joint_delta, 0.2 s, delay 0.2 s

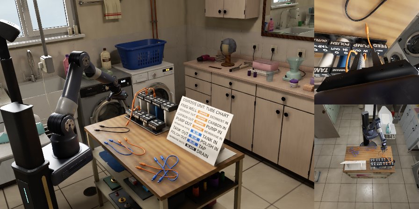R joints -4 41 82 -8 32 6, 637 27 173, 43 -4 -90, -6 100 -7, 28. Torso joints 531. Base. Camera -859 -1200 935, 78 50 -37, 51 -86 -6

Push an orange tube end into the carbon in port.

R506474516494493523506
